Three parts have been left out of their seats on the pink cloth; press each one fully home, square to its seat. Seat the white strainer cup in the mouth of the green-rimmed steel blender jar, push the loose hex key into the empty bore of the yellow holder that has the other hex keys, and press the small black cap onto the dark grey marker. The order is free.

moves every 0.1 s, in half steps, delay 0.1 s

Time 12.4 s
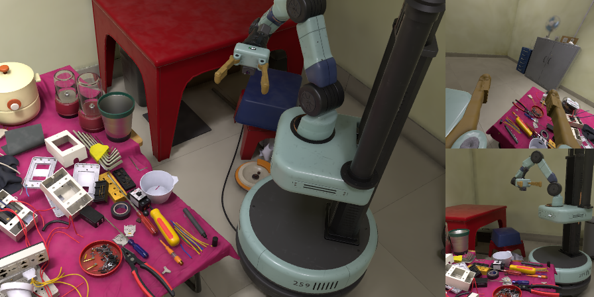C543 R528677489475507404403499525100e563637516

hold
R500506500
R500520500e500518500
R500536500e500536500
R500546500e498546501
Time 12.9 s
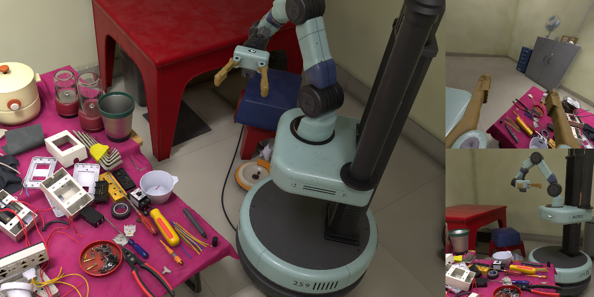C543 R528681489475507404403499525100e563641516

R500550500e498546504
R500548500e498544501
R500538500e502540496
R500522500e504530492
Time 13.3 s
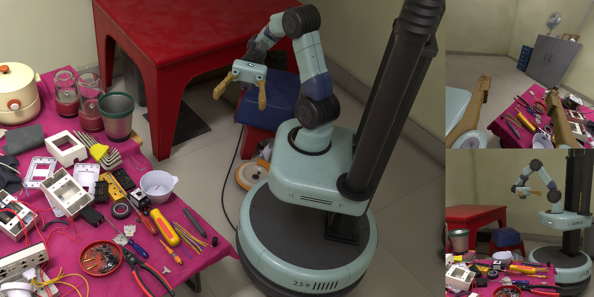C543 R528691489475507404403499525100e563650516

hold
hold
hold
hold
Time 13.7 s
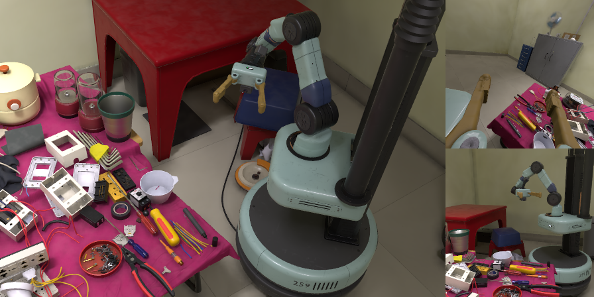C543 R528692489475507404403499525100e563652516

hold
R500502500
R502508496503496500500
R506520488508488501500
R511536481517480502500
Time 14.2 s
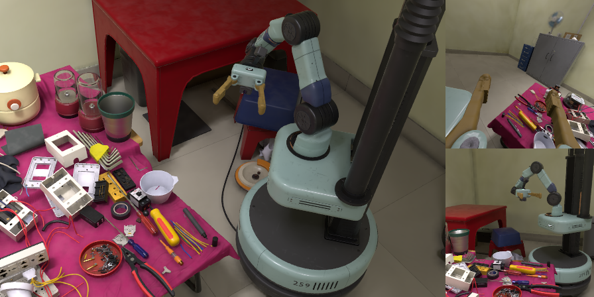C543 R529694488478509403402498522100e562652516

R516552475524472505500
R522566473528462507500
R531578474533452510500
R537590479538442516500
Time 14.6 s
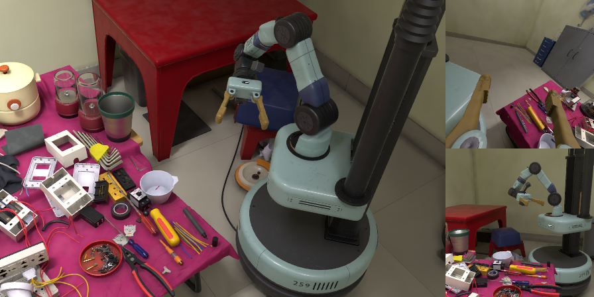C543 R533707482504528404401491494100e556654514

R540596487538432524500
R540602500537420529500
R541602514537408535500
R535596529533398540500
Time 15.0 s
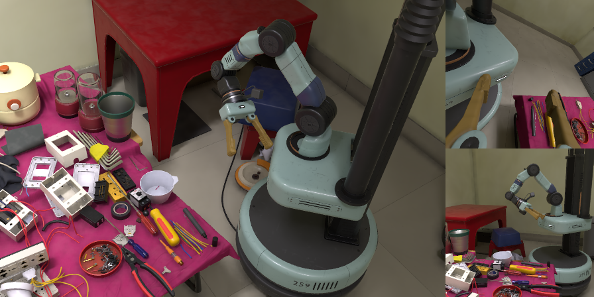C543 R542728481544556430425481437100e546657508

R522586541526386543500
R498580547517378542500
R471572545512372541500
R447564533505370539500
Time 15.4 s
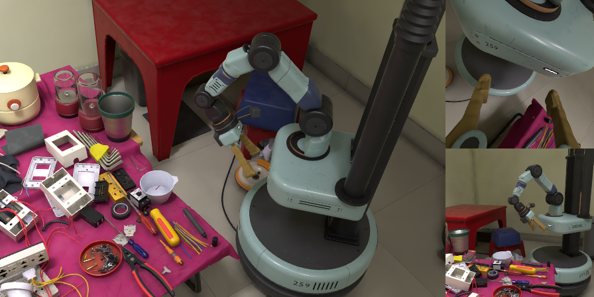C543 R542746490560579489508480402100e540660495

R428554515500368536500
R416544492497368530500
R410536468495372524500
R415530444493380520500
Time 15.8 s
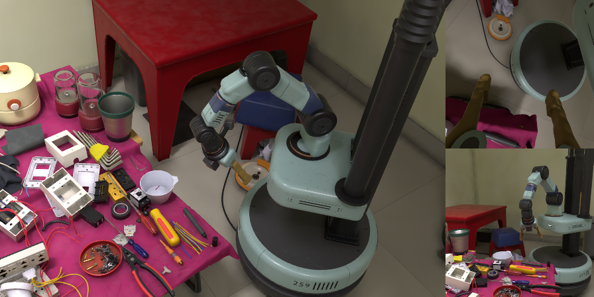C543 R525756489529590533588489453100e539663479

R425524429492390516500
R439520421494400512500
R455516418494412509500
R469512423495426506500
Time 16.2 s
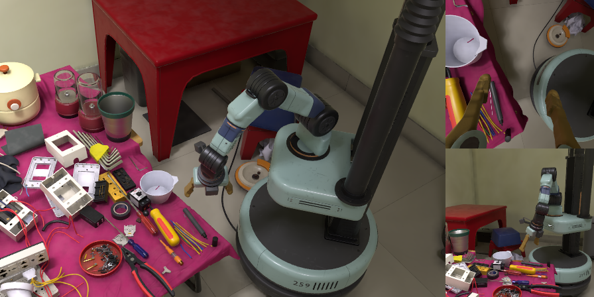C543 R512761473492592538596497526100e542665468

R480508437495442504500
R489504453497460502500
R495502474497478502500
hold
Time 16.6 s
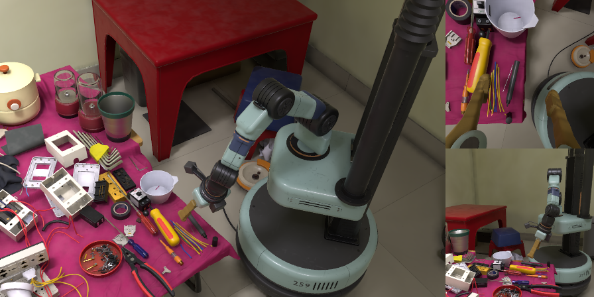C543 R509762462479593531583500556100e545666463

R500500500
hold
R500500500500500500500
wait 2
R501500502
hold
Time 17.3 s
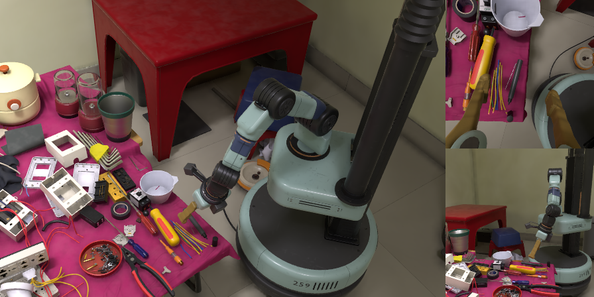C543 R509762462478593531582500557100e545666464

hold
hold
R503502498494500495496
R505504494488500491489
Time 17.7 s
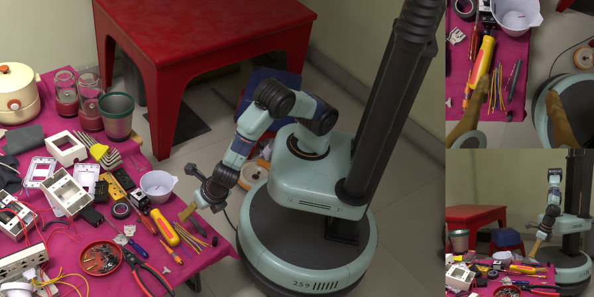C543 R509762462480593529582500557100e545666464

R506506491482500486500
R509506488478500484480
R510508487473502481500
R512508486470502480490
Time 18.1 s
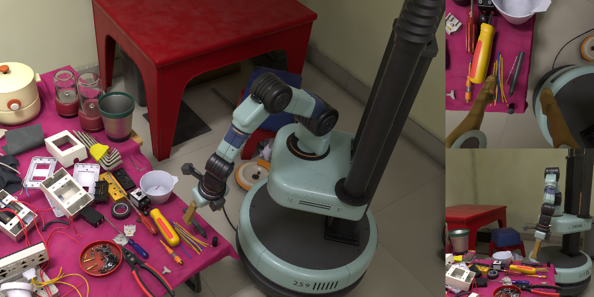C543 R511763460491599515583499556080e542665468

R511508484469500479500
R512508483469500479492
R512508483469500479500
R511506484469500479491
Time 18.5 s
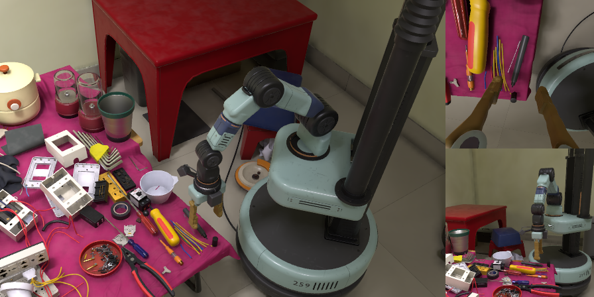C543 R513765456506600492583499556062e538666474

R511506484467500480500
R512506483467500480491
R512506483469500479500
R512506483469500479490
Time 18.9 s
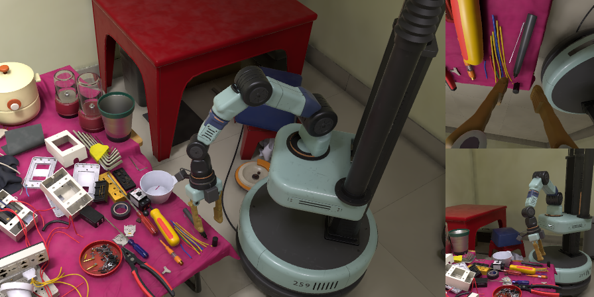C543 R516767453521593469583500556044e533671479

R513512480469500479500
R514520479471500482500
R514526479481500489500
R512530483492500496500
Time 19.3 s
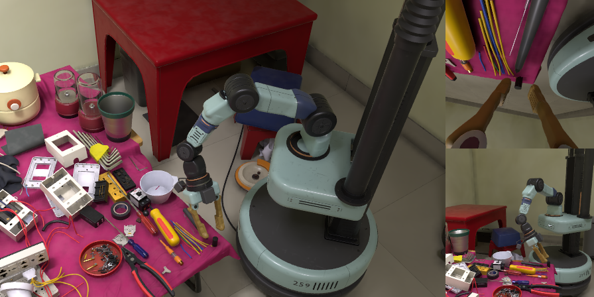C543 R519770449532582452583500556034e528680482

R509526488
R507518492
R504510495500500500500
hold
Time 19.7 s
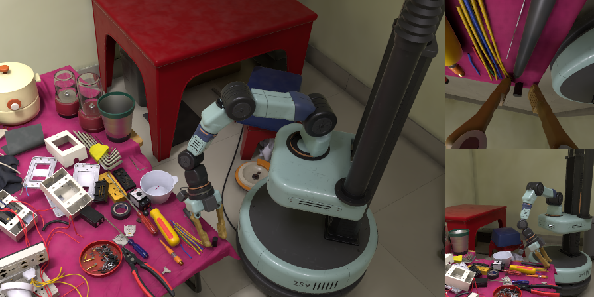C543 R520775447532581452583500556034e527683481

hold
R500498500500500500466
hold
hold
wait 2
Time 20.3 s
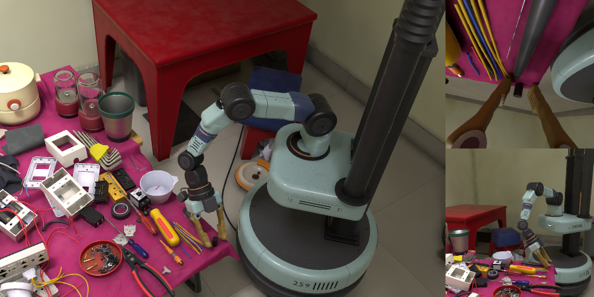C543 R520775447532581452583500556017e527683481

hold
hold
hold
R500492500506500505500
R500484500516500511500
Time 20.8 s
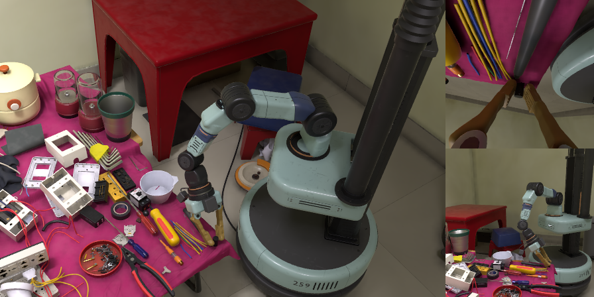C543 R520774447532582452583500556015e528682480

R499482498525500516500
R499486498530500520500
R499492498533500520500
R499494498533500520500
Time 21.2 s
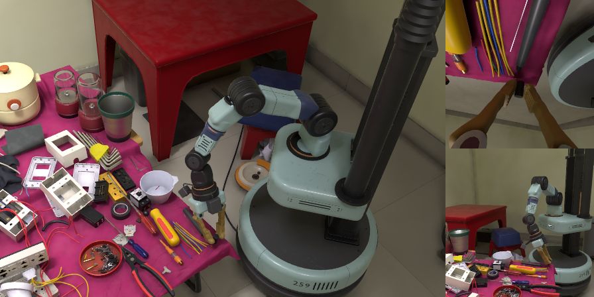C543 R520771446521593469583500556015e534673474

R499496498533500523500
R499496498533500523500
R497498500531500521500
R494502499533500520500
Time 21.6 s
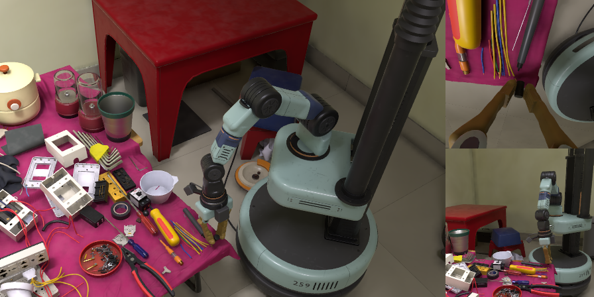C543 R520770446506600492583500556015e541669465

R494504499534502522500
R496504501533502523500
R496504501533500523500
R496506501533500523500
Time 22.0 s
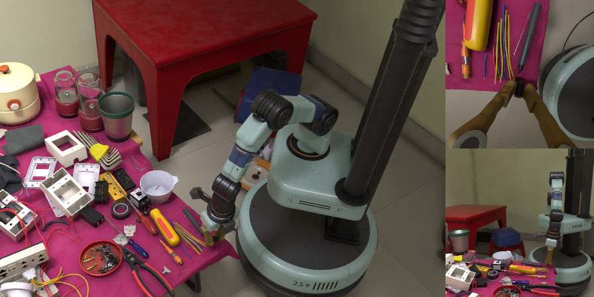C543 R519771446490598516583499556015e546672457

R494508499533502523500
R497508500533502523500
R497510500533500523500
R498510501531500521500
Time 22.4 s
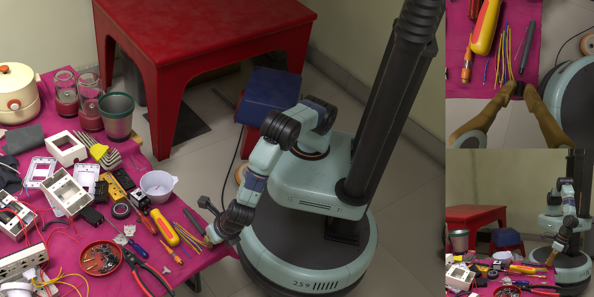C543 R518773446475588539583499555015e551682448

R498510501526500518500
R500508500518500514500
R500504500510500507500
R500502500504500502500
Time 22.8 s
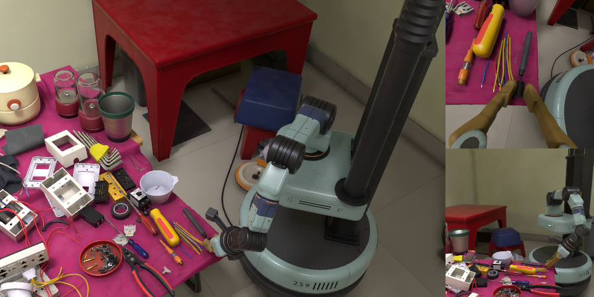C543 R518775446465577553583500555015e554691443

hold
hold
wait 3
R495500504
R492500506
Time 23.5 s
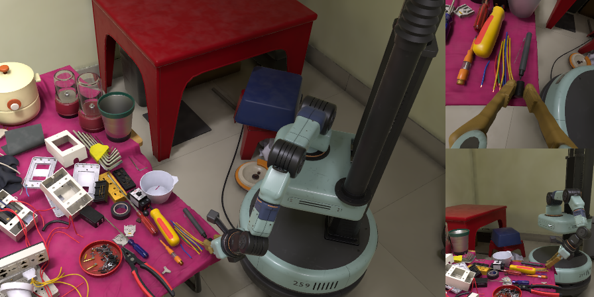C543 R518775446464576554583500555015e554691444

R492500509
R491500512
R493500510
R494498509
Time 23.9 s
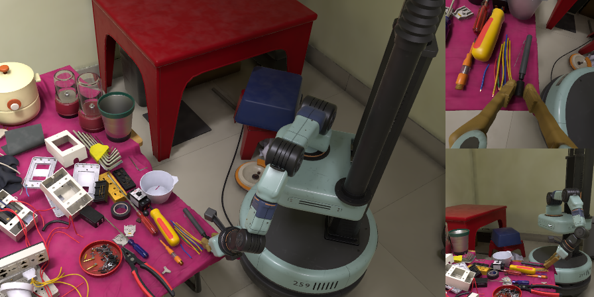C543 R516775448465576554583500555015e552690444

R496494508
R499488506500498500500
R499482506
R499476506500498500500
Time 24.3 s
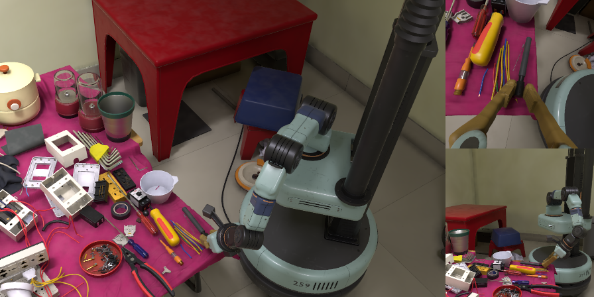C543 R515773449464576554583500556015e552687445

R496472508500498500500
R496470511501496502500
R495468514
R495466516502498499500
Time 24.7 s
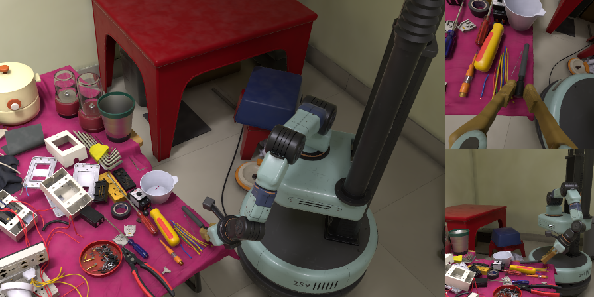C543 R514767451463576553582500558015e552681447

R492466519499496498500
R489468521496496498500
R487470523488498491500
R484470522479500483500
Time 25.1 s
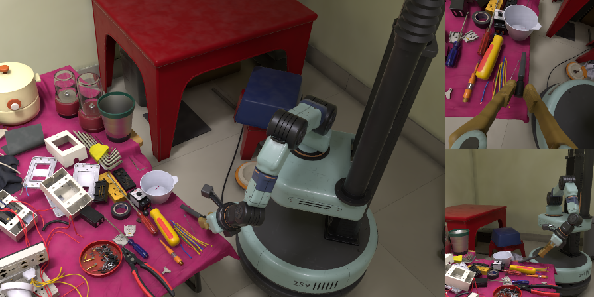C543 R513760455463578550580500560015e551672453

R483470523474500479500
R481472525471502479500
R478474527470504477500
R476476528470506477500
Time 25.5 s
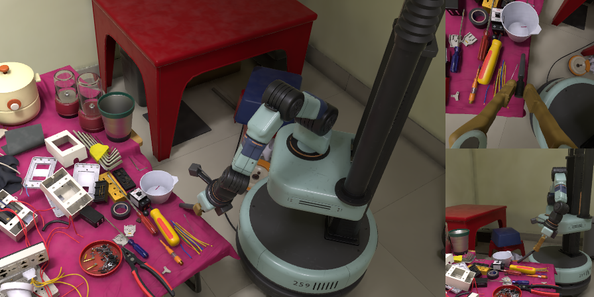C543 R509754460476591533581500559015e548662466

R475478529471506479500
R475480529470506480500
R474484532470506480500
R476486531470506480500
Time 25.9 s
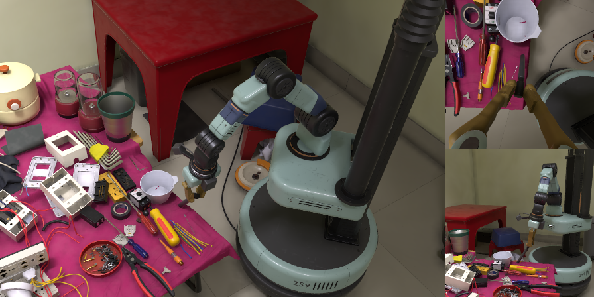C543 R504750466493599512584500555015e543659477

R479490529469506479500
R481492525467506480500
R483496523468506482500
R487498523468506482500
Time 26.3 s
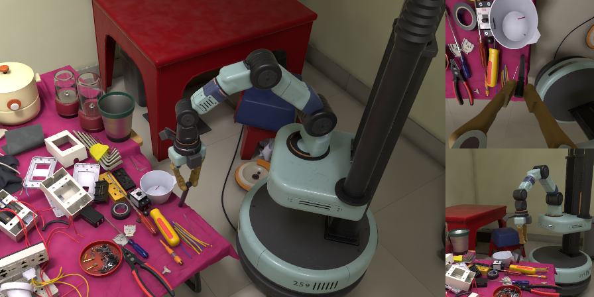C543 R499747472508599488586500551015e537663487

R489500521467506483500
R489500519467506483500
R491502514469506483500
R494504512472506486500
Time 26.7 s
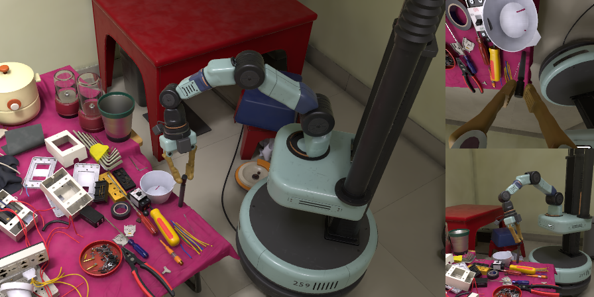C543 R496747477520590461589500546015e530673496

R496506511475506487500
R496506508479504489500
R498504504488502494500
hold
